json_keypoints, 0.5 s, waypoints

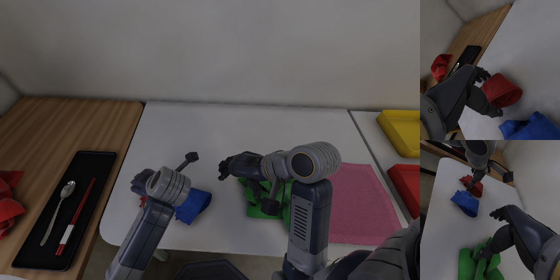R 337 -110 868, 0 0 -100, 65 76 0, 96, tips 15 -10 123, 21 102 125, 4 104 125, -12 105 121, -28 103 103. L 384 134 784, 1 1 -100, -67 -74 -2, 88, tips 15 5 124, 21 -98 126, 4 -98 125, -13 -99 122, -27 -96 107. Base. Head -6 52. Camera 107 -8 1371, 62 -6 -78, -10 -100 0
{"right": {"points": [336.8, -110.4, 988.0, 299.1, -154.5, 868.0, 374.0, -65.9, 868.0], "thumb": [15.2, -10.5, 123.5], "index": [21.3, 102.2, 125.4], "middle": [3.9, 103.9, 125.4], "ring": [-12.4, 104.9, 121.3], "little": [-28.1, 103.2, 102.9]}, "left": {"points": [382.6, 131.9, 904.0, 347.4, 93.9, 783.2, 419.8, 173.4, 784.9], "thumb": [15.1, 4.6, 124.2], "index": [21.2, -98.0, 125.7], "middle": [3.8, -97.9, 125.4], "ring": [-12.9, -98.6, 121.5], "little": [-27.2, -96.0, 106.5]}, "base": [0.0, 0.0, 0.000], "head": [-0.098, 0.899]}

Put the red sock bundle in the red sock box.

{"right": {"thumb": [15.2, -10.6, 123.5], "index": [21.4, 104.3, 125.3], "middle": [3.9, 104.1, 125.4], "ring": [-12.5, 105.3, 121.6], "little": [-27.9, 102.6, 103.7]}, "left": {"points": [382.4, 131.9, 895.0, 347.2, 94.1, 774.2, 419.5, 173.3, 775.8], "thumb": [15.2, 4.1, 124.0], "middle": [3.8, -97.4, 125.3], "ring": [-12.8, -98.1, 121.6], "little": [-28.2, -98.2, 105.1]}, "base": [-0.1, -0.1, 0.000]}
